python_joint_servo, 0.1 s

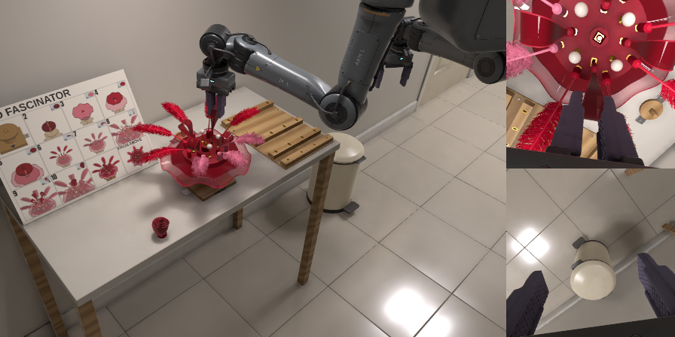R joints 16 -4 -14 74 4 -90 11, 509 -126 928, 0 0 -100, 0 100 0, 94. L joints -3 4 47 106 18 -108 -102, 271 558 1016, 1 0 -100, 61 79 0, 19. Torso joints 645. Base. Camera -804 737 1703, 75 -21 -63, -23 -97 5
right.servo_j([0.271, -0.073, -0.252, 1.283, 0.075, -1.564, 0.187])
right.gripper.move(0.094)
left.servo_j([-0.058, 0.063, 0.819, 1.857, 0.313, -1.877, -1.772])
left.gripper.move(0.019)
torso.move(0.645)
base.move(0.000, 0.000, 0.000)

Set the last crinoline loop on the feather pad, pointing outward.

left.servo_j([-0.075, 0.069, 0.783, 1.818, 0.310, -1.833, -1.737])
left.gripper.move(0.017)
